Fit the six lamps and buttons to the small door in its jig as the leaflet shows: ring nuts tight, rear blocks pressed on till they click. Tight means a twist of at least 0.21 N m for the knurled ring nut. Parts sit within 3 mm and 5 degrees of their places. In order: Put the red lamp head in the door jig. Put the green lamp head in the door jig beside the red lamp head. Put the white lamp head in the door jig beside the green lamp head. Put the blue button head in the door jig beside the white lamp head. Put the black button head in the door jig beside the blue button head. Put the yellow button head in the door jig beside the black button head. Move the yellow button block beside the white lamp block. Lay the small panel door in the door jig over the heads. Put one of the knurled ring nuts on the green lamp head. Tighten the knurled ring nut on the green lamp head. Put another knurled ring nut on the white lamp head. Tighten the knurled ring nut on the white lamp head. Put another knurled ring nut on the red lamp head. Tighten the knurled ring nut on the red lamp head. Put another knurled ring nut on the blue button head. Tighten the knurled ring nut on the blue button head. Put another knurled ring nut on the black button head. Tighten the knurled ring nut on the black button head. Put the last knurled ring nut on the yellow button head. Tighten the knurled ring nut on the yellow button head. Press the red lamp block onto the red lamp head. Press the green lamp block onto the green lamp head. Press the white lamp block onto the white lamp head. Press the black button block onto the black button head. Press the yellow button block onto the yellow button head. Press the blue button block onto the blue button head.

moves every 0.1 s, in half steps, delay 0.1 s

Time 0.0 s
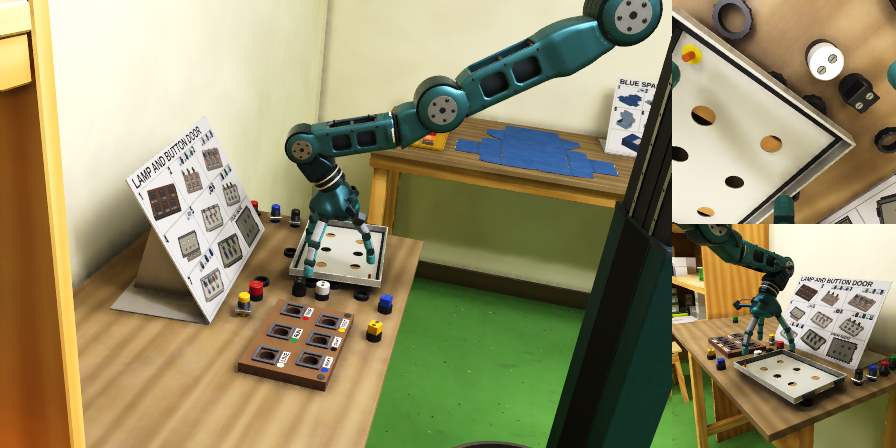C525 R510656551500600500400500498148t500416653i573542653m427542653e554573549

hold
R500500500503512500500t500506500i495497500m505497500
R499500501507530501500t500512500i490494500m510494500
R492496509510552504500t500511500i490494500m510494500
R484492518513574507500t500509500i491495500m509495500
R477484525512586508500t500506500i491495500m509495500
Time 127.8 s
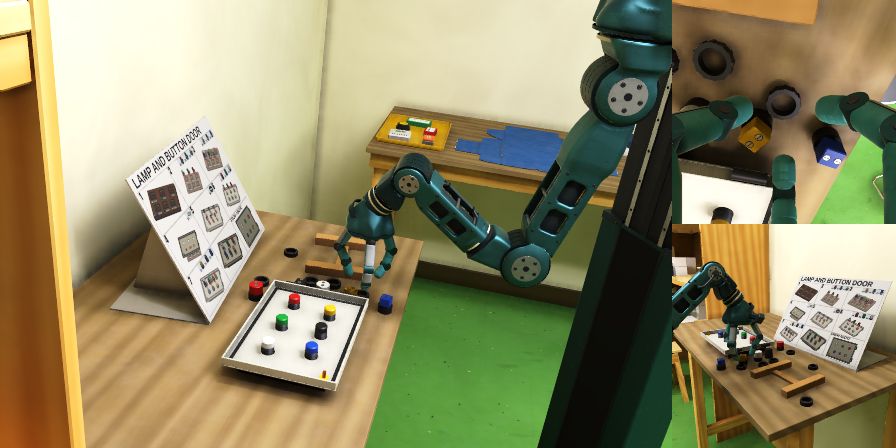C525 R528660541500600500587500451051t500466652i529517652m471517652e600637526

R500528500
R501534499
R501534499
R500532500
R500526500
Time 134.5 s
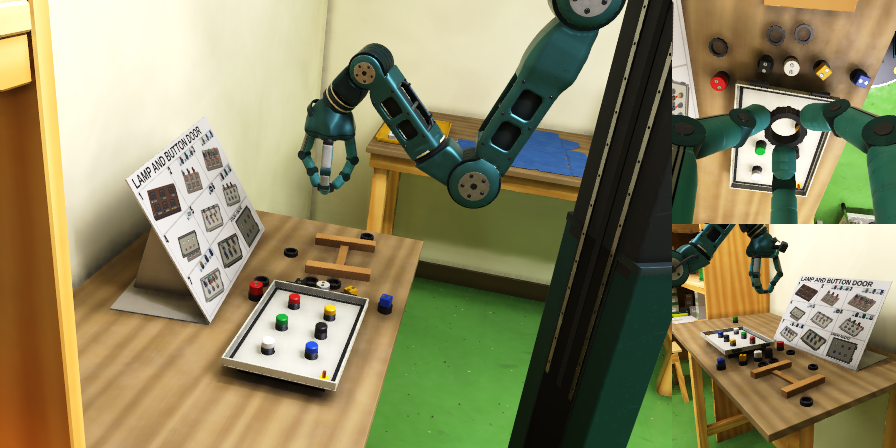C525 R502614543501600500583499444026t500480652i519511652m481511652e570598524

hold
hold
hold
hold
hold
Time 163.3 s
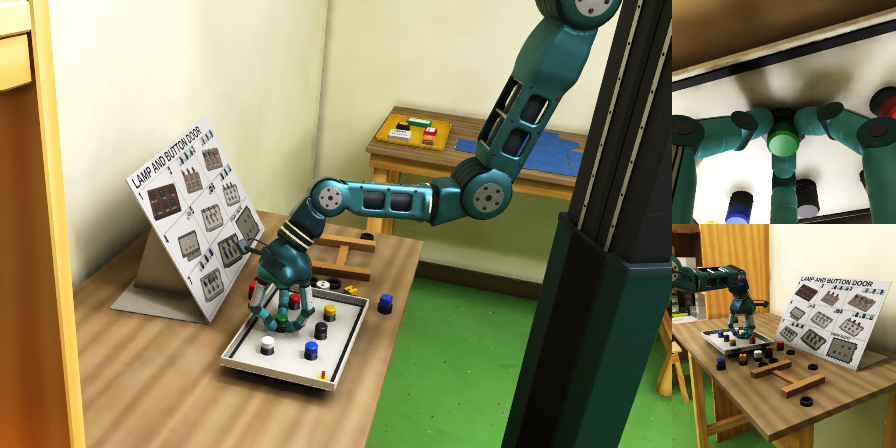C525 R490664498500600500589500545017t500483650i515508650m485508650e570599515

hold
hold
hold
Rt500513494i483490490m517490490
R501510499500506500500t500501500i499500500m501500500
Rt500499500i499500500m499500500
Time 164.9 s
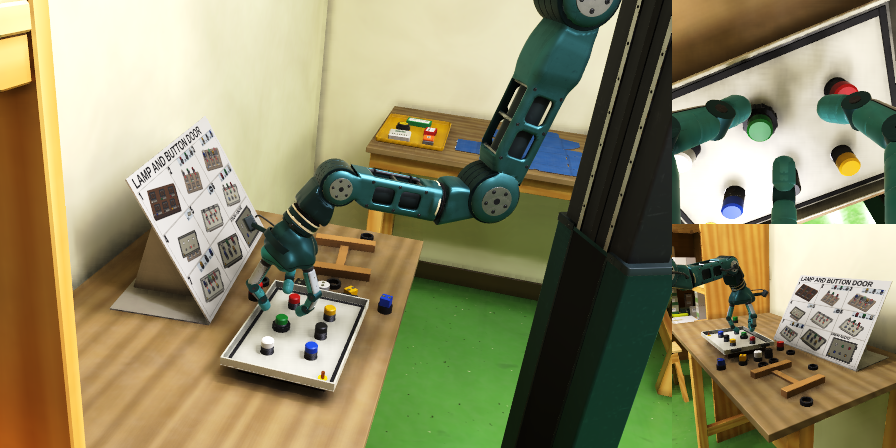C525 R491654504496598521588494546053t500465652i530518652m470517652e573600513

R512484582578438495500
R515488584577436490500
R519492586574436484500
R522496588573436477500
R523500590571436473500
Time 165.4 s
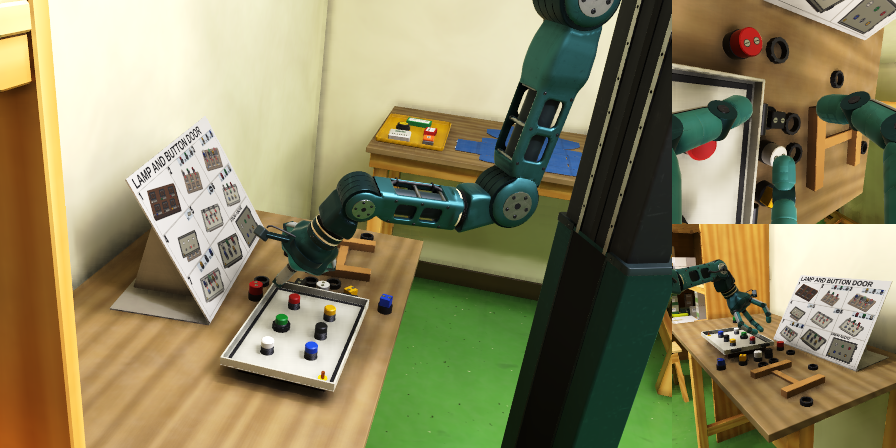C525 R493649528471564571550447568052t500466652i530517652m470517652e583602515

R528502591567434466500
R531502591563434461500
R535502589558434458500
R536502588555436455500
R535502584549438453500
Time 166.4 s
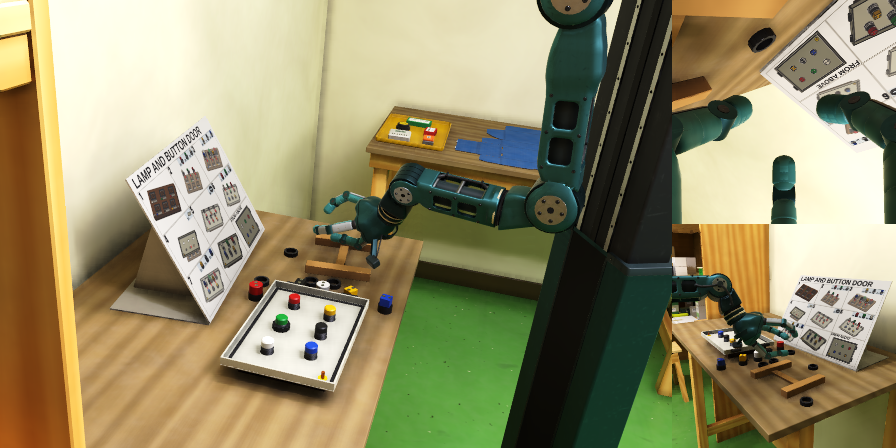C525 R510649574422544545443420479052t500466652i530517652m470517652e602602512

R541506579524442432500
R544508579518440427500
R546512577512438424500
R547516576507440422500
R545520569501444425500
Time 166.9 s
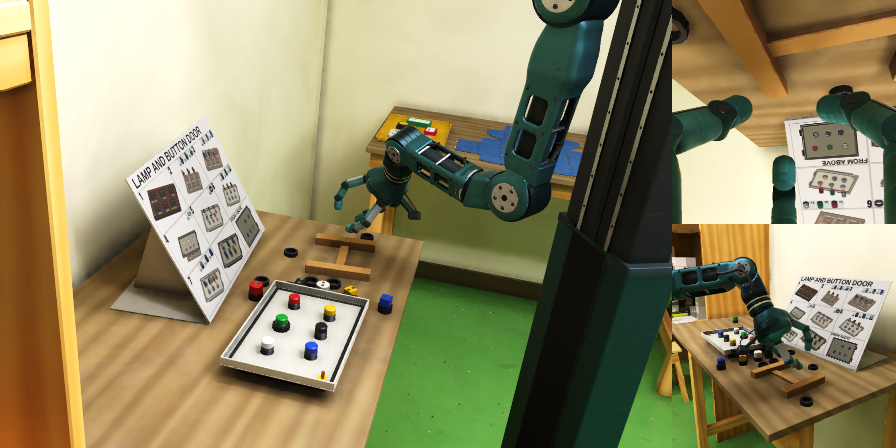C525 R523653594445582517435471430052t500466652i530517652m470517652e588602523

R539520561497450432500
R535524548495460444500
R524528533496472461500
R515526519496482475500
R506514508500492489500
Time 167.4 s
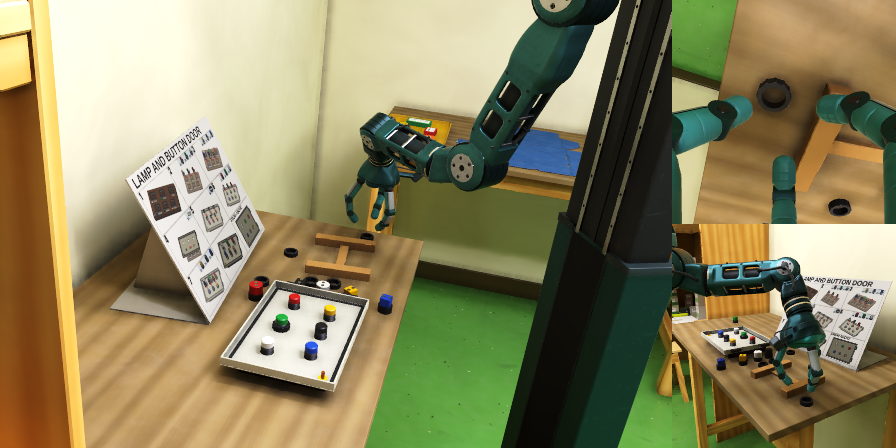C525 R535660608495600500462498408052t500466652i530517652m470517652e573597541

R501504501501498496500
hold
hold
R500500500
hold
R496506502
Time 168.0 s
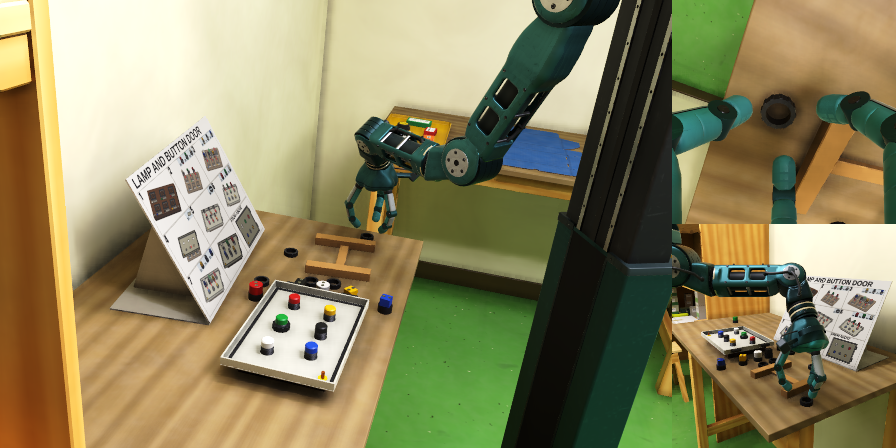C525 R536662609501600500465500406052t500466652i530517652m470517652e572596543

R489516506500498503500
R489526506500496503500
R494532503
R499530501
R500526500
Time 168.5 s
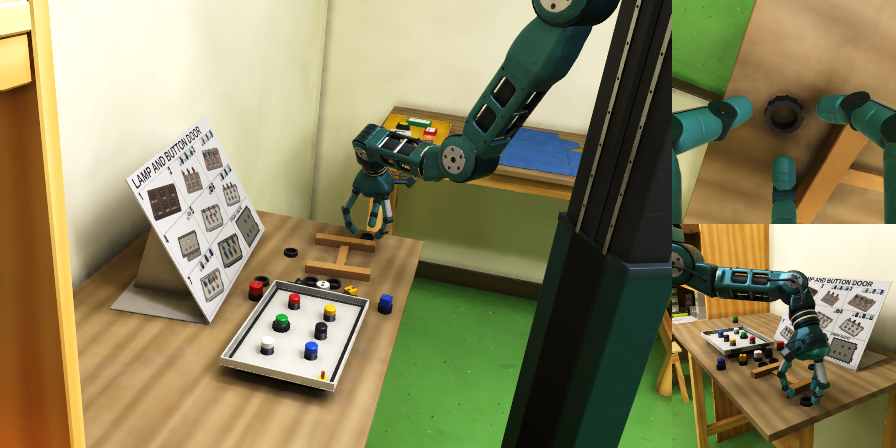C525 R534667610499600500467499406052t500466652i530517652m470517652e570595545

R500518500
hold
hold
R501502499t500503500i498499500m502499500
R501500499t500508500i493496500m507496500
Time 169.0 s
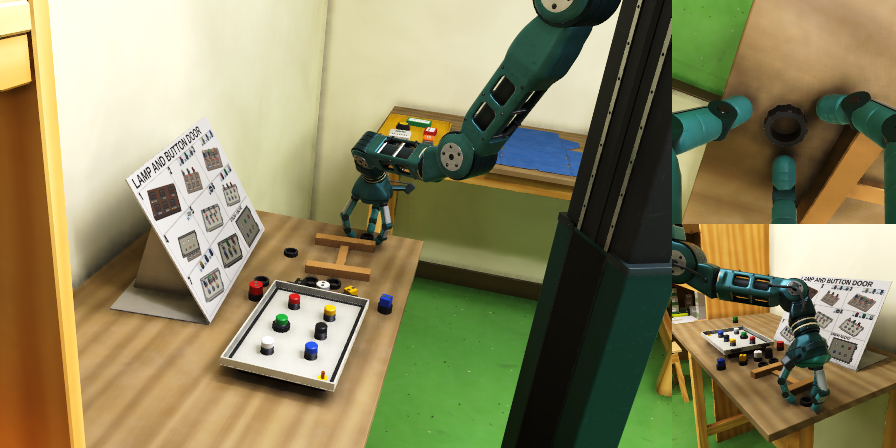C525 R534670610499600500467500406052t500466652i530517652m470517652e569594546

Rt500511500i491495500m510494500
R500500500t500511500i491495500m510494500
Rt500511500i490494500m510494500
Rt500511500i490494500m510494500
R500498500t500501499i499499499m501499499
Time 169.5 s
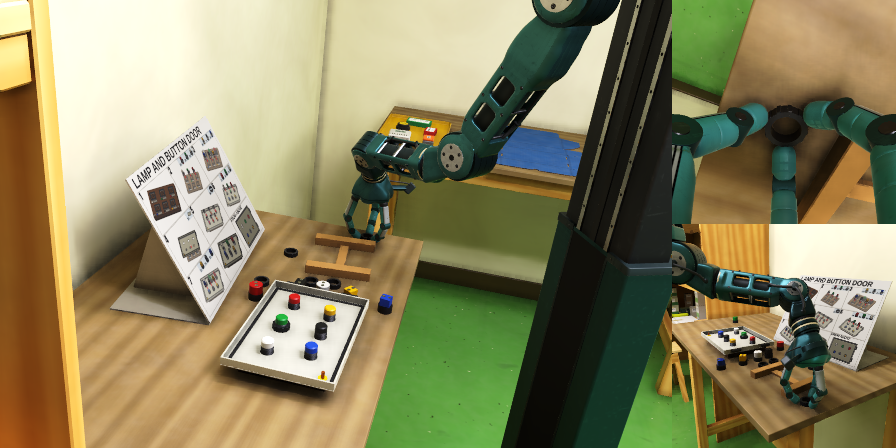C525 R534670610499600500467500406028t500479653i521512652m481511653e569595545

R500498500t500503497i495497496m506497496
R500494500t500507495i491495494m510494493
R500486500t500508496i489494495m511494494
R500476500
R501468499
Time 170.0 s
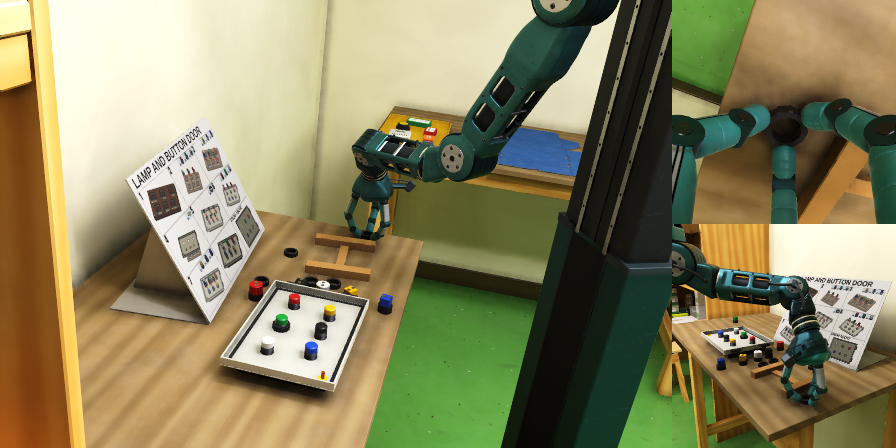C525 R534668610499600500467500406026t500480652i520512652m482510652e570595545

R500464500
R499466499
R499478499
hold
hold
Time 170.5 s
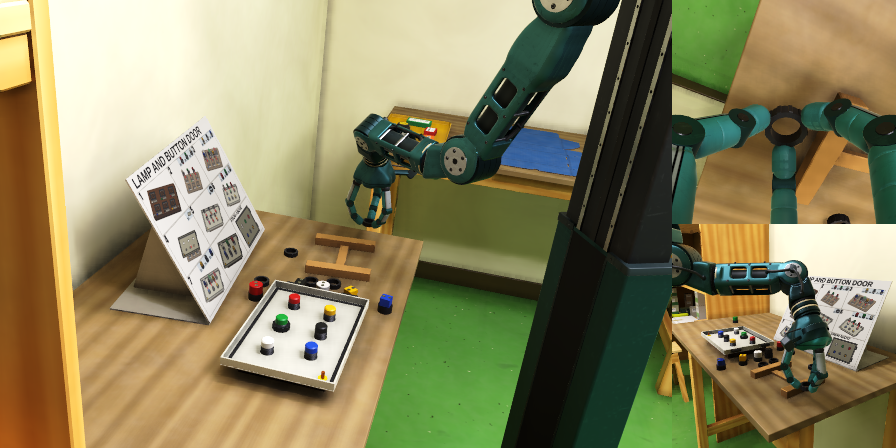C525 R534660610499600500467500406026t500480652i520512652m482510652e571596544

hold
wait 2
R500478497500498500500
R495456487500494500500
R483450460500484500500
R470456432500472500500
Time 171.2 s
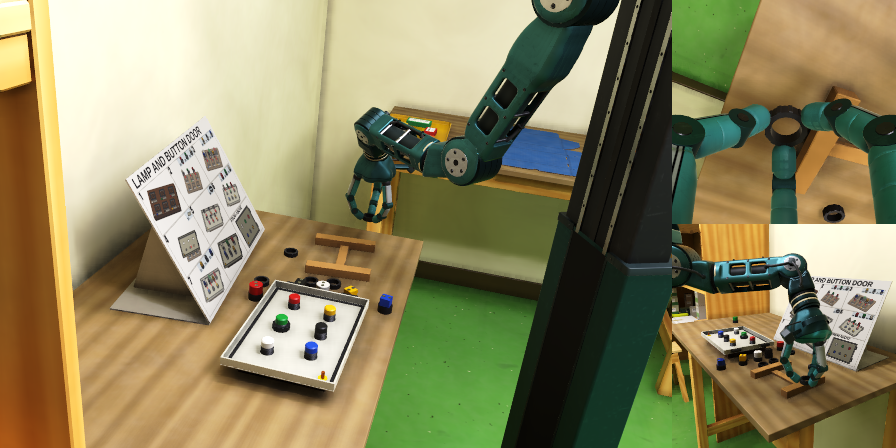C525 R533655609499600500469500405026t500480652i520511652m482510652e572596542

R462470411501462499500
R459484403499458499500
R456490400499456499500
R455492401500454500500
R456492400499452501500
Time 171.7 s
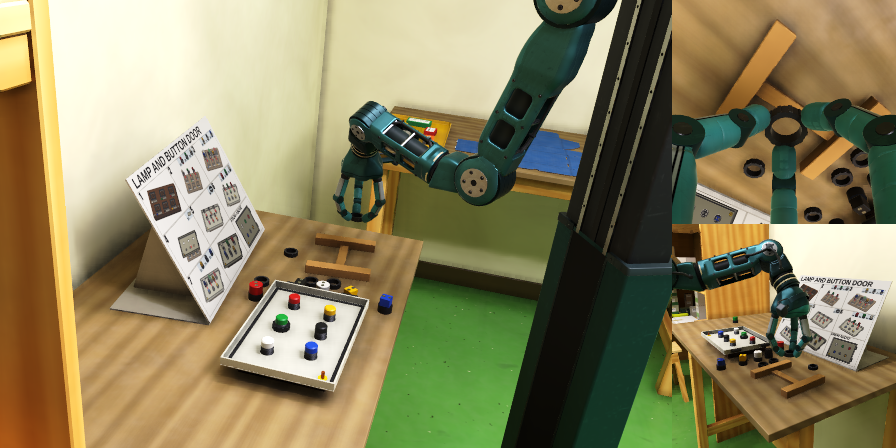C525 R523648586500600501503501400026t500480652i520511652m482510652e576600530

R456492400497452500500
R458492401497452500500
R458492407497456500500
R463494419499462501500
R467494432499466501500
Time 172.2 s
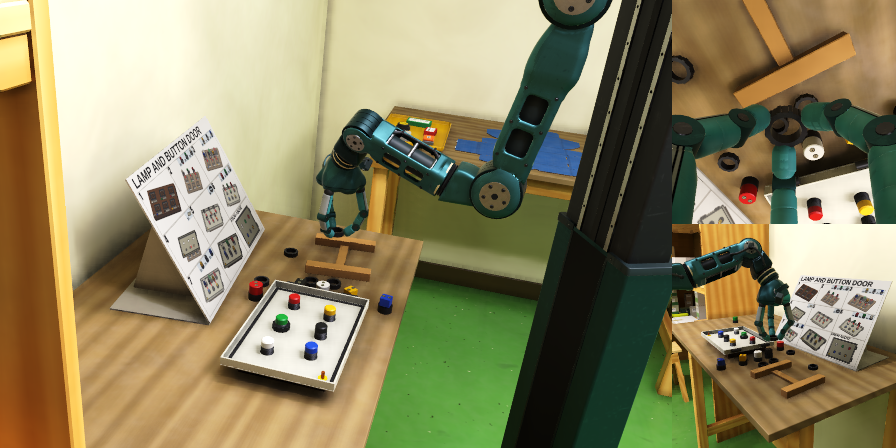C525 R512645559500600501545500411026t500480652i520511652m482510652e580602522

R478496450499472499500
R486496465499478499500
R492498482499488501500
R497500494
hold
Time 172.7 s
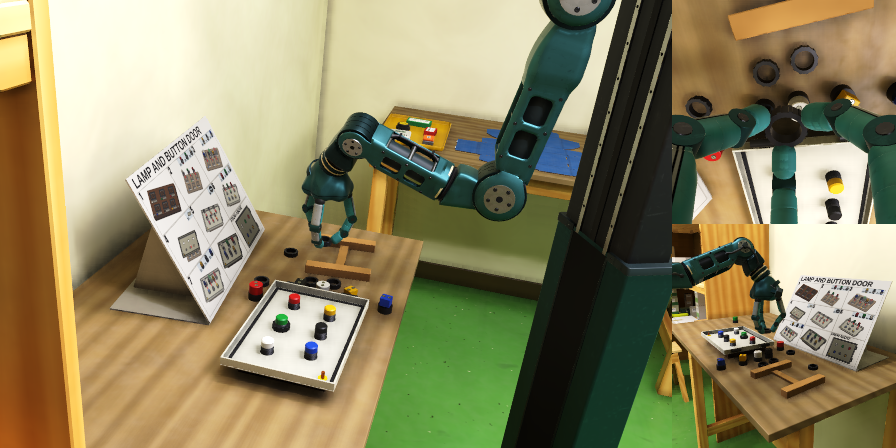C525 R506644547500600501565500424026t500480652i520511652m482510652e580602520

hold
B501500500
B509500500
B521500500
B528500498
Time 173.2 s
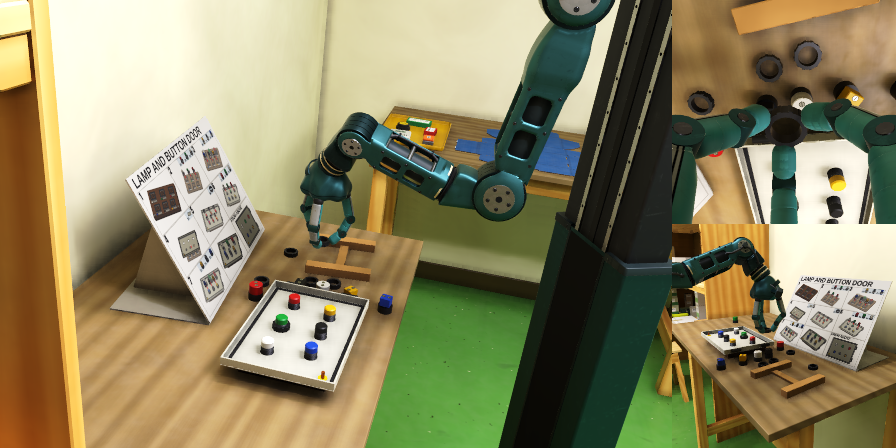C525 R504644546499600500565501424026t500480652i520511652m482510652e579602520

B523500496
hold
hold
hold
hold
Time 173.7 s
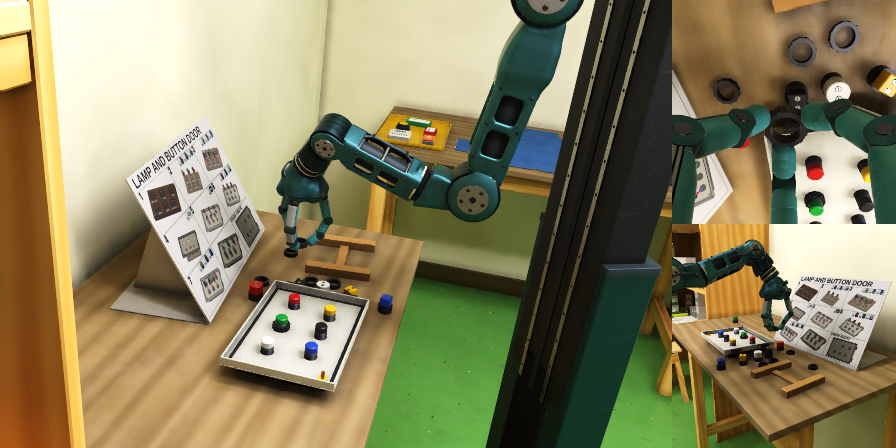C525 R495645545500600500564500423026t500480652i520511652m482510652e570602518

hold
hold
hold
hold
hold
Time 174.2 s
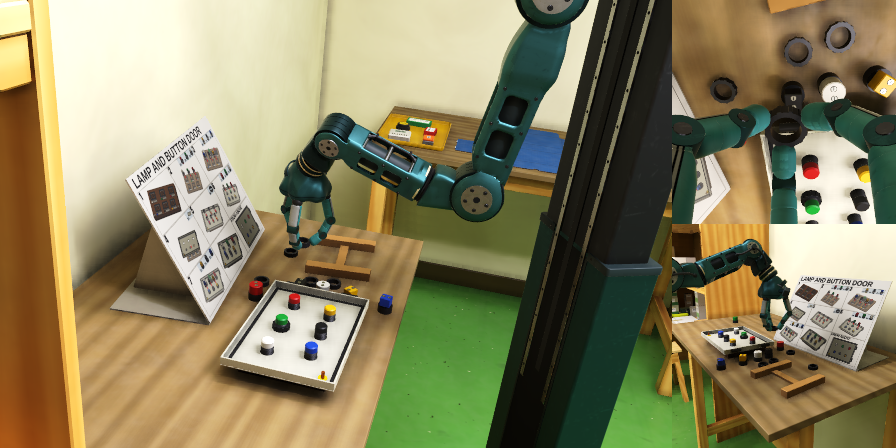C525 R495645544500600500565500424026t500480652i520511652m482510652e571602518

R503498479500486500500
R494502451500472500500
R484506420500462500500
R480508400500454500500
R483508389500450500500
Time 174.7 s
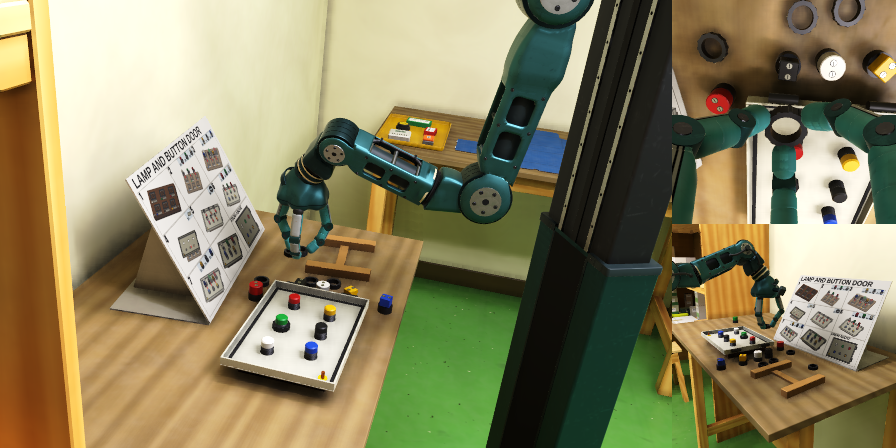C525 R494645532500600501580500440026t500480652i520511652m482510652e572602516

R487506387499448501500
R485506386497446500500i490493495m509494496
R483508386497448500500i490493495
R481508388497450500500i491493495
R483508392499452499500i491493496
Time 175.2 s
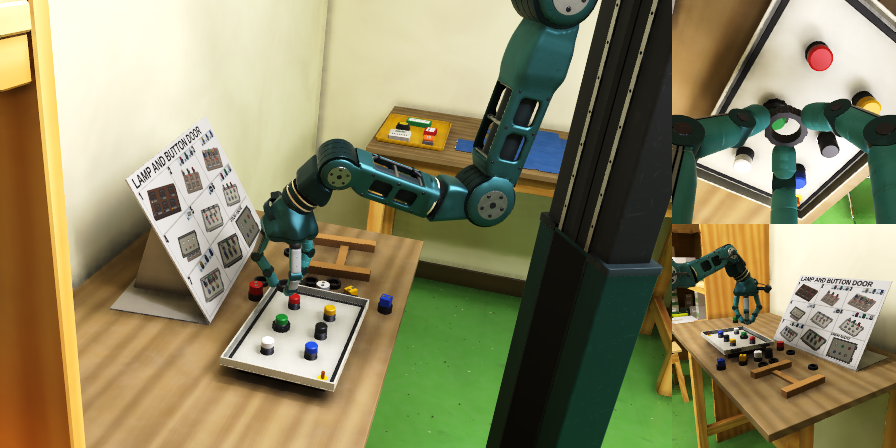C525 R490647501500600501599500485026t500480652i520511652m482511652e571602513

R485510404499458501500i491493496
R490516423499466501500i491493496
R494524451497478500500i491493496
R495526473497488500500i491493496
R498518490i491493496
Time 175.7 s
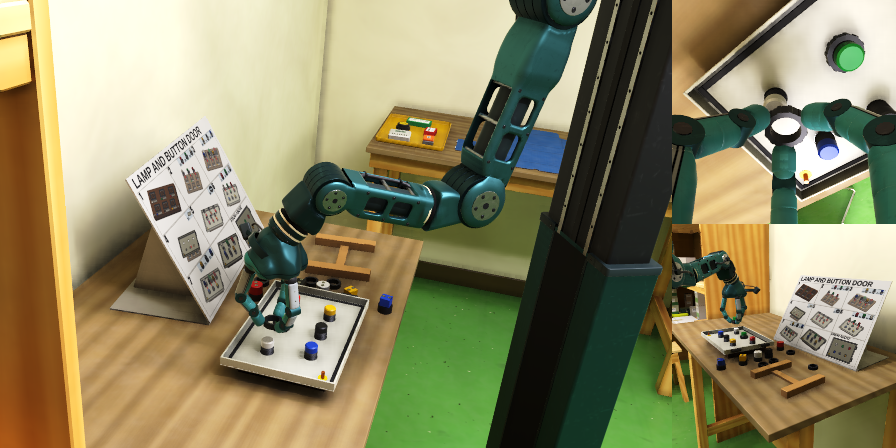C525 R487652480500600500599500516026t500480652i520511652m482511652e565600508

Ri491493496
Ri491493495
R500500500i491493495
Ri491493495
R496502499i491493496
